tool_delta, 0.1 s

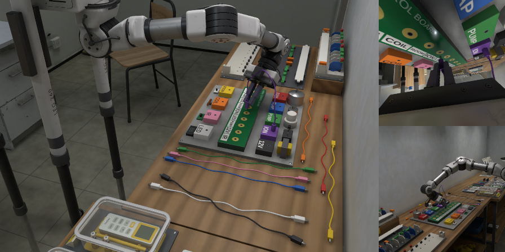R 205 603 1072, -47 70 -53, 75 -1 -66, 11. Base. Camera 677, 0 55 83, 100 0 0

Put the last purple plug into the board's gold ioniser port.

R506500506500500500489 B500500500
